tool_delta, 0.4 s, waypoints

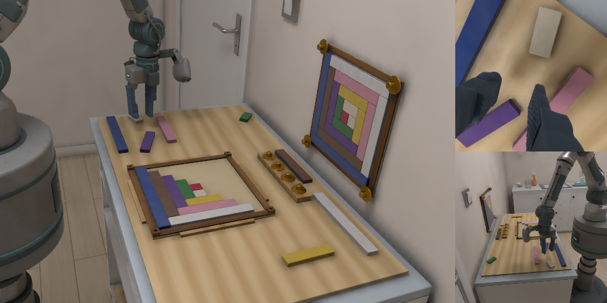R -204 579 1255, -1 100 -2, 79 2 61, 34. Base. Camera 1446, 3 49 87, 100 -6 0

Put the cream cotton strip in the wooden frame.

R568510515498502495500 B500500500
